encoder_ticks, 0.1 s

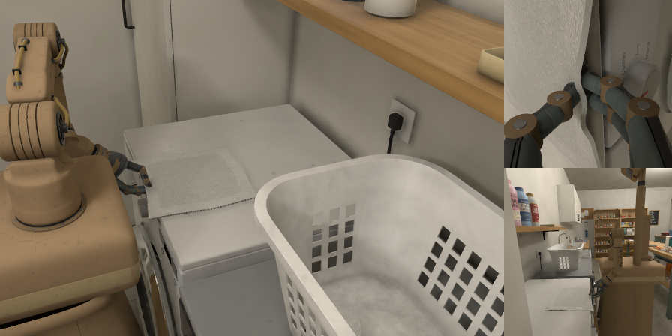R joints -81 67 113 -110 51 -14, 257 247 11, 69 -3 -72, -72 3 -69, 1, tips 0 -11 124, 10 2 124, -10 7 125. Torso joints 532. Camera 101 -717 679, 35 77 -54, 92 -40 3
1129,2806,3332,798,2628,1889,1,0,-11,124,10,2,124,-10,7,125,532

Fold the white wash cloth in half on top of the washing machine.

1135,2800,3334,799,2622,1883,0,0,6,116,10,-9,118,-10,-6,119,532
